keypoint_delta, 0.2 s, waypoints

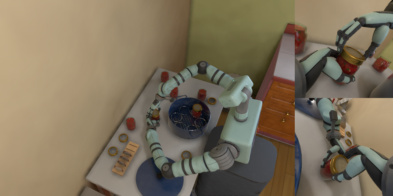R -6 1413 1072, 0 100 1, -81 1 -59, 59, tips 13 3 105, 18 75 106, 4 76 105. L -4 1463 1073, 58 33 75, 79 0 -61, 59, tips 12 -6 104, 18 -77 105, 3 -78 105. Base. Camera 2345, -3 76 65, 100 4 0

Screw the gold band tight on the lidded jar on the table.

R499499500497501468503500530t501525497i499485500m500491499 L500500499488501510511501492t501475496i499519499m500509499 B500500500
